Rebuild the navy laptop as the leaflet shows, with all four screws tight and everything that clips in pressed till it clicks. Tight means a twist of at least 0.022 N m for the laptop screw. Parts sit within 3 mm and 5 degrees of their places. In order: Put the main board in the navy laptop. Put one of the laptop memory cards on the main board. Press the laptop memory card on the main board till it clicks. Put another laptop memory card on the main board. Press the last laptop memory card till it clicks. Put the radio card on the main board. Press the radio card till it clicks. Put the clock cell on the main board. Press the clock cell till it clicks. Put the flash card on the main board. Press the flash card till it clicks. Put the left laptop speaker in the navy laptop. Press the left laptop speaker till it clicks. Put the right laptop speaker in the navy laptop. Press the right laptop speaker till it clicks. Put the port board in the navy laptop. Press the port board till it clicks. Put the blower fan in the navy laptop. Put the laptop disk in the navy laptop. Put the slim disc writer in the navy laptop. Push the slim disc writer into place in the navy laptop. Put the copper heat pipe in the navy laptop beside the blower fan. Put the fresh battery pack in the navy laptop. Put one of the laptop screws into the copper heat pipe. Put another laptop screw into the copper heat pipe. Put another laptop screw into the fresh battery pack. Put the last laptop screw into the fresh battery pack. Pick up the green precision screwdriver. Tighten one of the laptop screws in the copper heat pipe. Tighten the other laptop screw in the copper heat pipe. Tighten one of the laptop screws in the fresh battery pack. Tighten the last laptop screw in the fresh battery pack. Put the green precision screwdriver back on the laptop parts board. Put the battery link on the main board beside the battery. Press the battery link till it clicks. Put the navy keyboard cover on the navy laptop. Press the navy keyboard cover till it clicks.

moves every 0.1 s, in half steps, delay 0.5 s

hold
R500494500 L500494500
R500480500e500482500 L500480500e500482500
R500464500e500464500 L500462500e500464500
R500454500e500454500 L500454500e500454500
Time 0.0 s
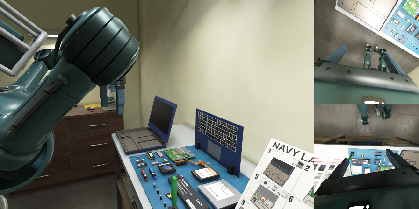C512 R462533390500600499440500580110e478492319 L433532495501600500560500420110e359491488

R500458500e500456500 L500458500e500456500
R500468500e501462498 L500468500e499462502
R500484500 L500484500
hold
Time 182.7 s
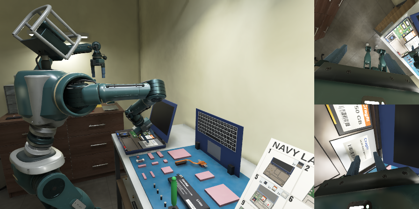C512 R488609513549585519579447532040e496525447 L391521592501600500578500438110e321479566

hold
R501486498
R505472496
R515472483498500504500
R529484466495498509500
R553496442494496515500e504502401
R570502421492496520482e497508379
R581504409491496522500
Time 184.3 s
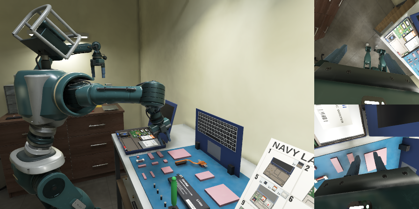C512 R513605484525596512587472540030e491526406 L391521592501600500578500438110e321479566

R550506443493496514500
R530514468494496508500
R512522486
R504516497
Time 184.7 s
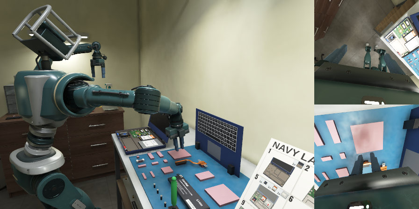C512 R530606465509599505588490546022e489527401 L391521592501600500578500438110e321479566

hold
R500500500
hold
hold
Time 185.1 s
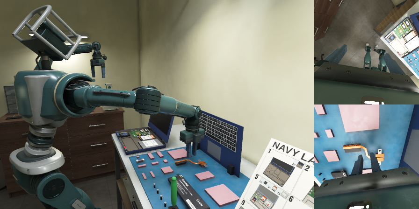C512 R539608455499600500588500548022e490528403 L391521592501600500578500438110e321479566

hold
hold
R498510504
R495522504498498499500
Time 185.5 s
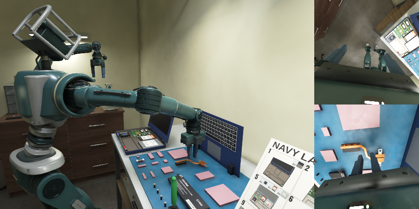C512 R539609454500600500588500548022e490528404 L391521592501600500578500438110e321479566

R496526503
R498522499e505500507
R500512500e503496506
R500504500
hold
R500502500500500500478
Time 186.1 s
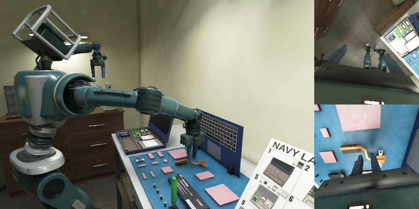C512 R538612455500600499587500549022e491528405 L391521592501600500578500438110e321479566

hold
R500500500
hold
hold
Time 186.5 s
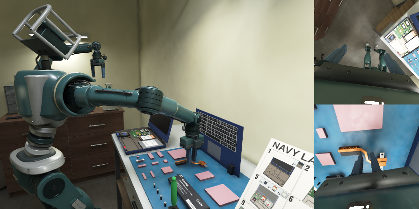C512 R538614455500600499587500549022e491528406 L391521592501600500578500438110e321479566

hold
hold
hold
R500484500
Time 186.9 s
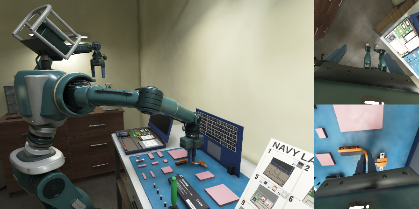C512 R538614455500600499587500549007e491528406 L391521592501600500578500438110e321479566

R496472503
R482472513
R462480525
R432486544
R411490560
R400490568
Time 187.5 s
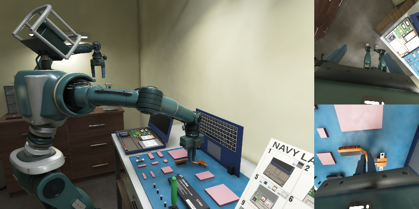C512 R538612455500600499587500549007e491527405 L391521592501600500578500438110e321479566

R398492571
R401494575e513490536
R403496578e518484552
R408496586502500501500e521484567
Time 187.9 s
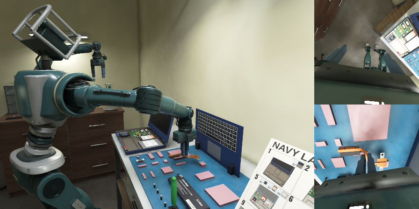C512 R525608463501600499587500549007e490527403 L391521592501600500578500438110e321479566

R412498587e520490578
R416498592e518492591
R419500595e513492606
R418500597
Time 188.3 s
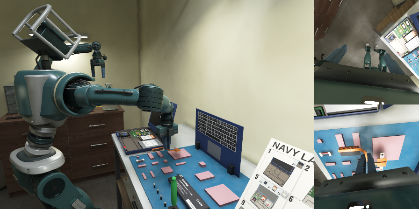C512 R505607479501600499587500549007e493525410 L391521592501600500578500438110e321479566

R419500595
R419498595502498501500
R421500596
R423498600502500501500e471504613
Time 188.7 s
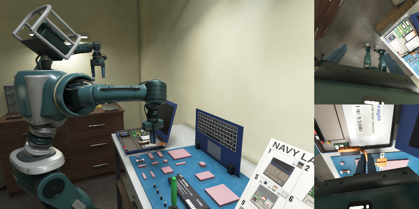C512 R487607498501600499587500549007e497523429 L391520591501600501578500438110e321479566

R429498603e462504613
R437498605e454506607 Le500502500
R444500608e446510600
R454502611
